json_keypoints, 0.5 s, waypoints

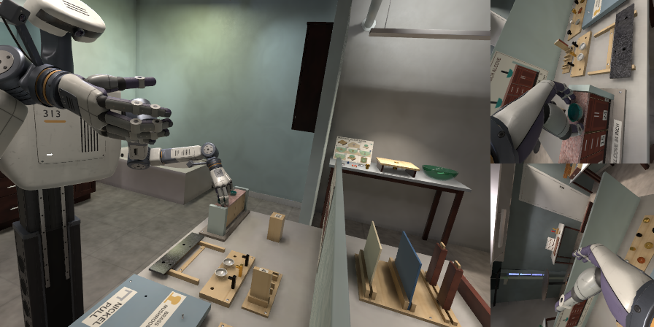R 498 -18 566, 44 89 12, 83 -35 -43, 96, tips 15 -12 123, 21 106 124, 4 106 125, -13 107 122, -28 104 102. L 205 536 144, 14 23 -96, -86 50 0, 52, tips 15 -14 124, 23 -83 125, 6 -79 125, -10 -41 62, -21 -40 56. Base. Camera 878 -285 579, -55 80 -24, 80 59 11
{"right": {"points": [446.0, -125.0, 551.4, 450.0, 2.3, 590.7, 546.7, -38.3, 541.0], "thumb": [14.9, -12.0, 123.1], "index": [21.1, 105.7, 124.2], "middle": [3.9, 106.3, 125.3], "ring": [-12.6, 106.7, 121.6], "little": [-28.1, 104.4, 102.2]}, "left": {"points": [188.3, 508.3, 259.3, 173.7, 554.3, 143.7, 236.1, 518.1, 143.9], "thumb": [14.6, -14.0, 124.4], "index": [23.4, -82.8, 125.1], "middle": [6.1, -79.4, 124.9], "ring": [-9.7, -40.7, 62.2], "little": [-21.4, -39.6, 56.5]}, "base": [0.0, 0.0, 0.000]}

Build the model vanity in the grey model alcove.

{"right": {"points": [446.4, -124.7, 551.4, 450.4, 2.6, 590.7, 547.0, -37.9, 540.9]}, "left": {"points": [186.5, 507.3, 272.4, 172.5, 553.5, 156.6, 235.4, 516.4, 157.2], "thumb": [14.5, -13.2, 124.4], "index": [24.3, -83.3, 125.1], "middle": [6.0, -79.5, 124.9], "ring": [-9.7, -40.4, 66.4], "little": [-21.3, -39.5, 59.2]}, "base": [-0.3, 0.7, 0.001]}
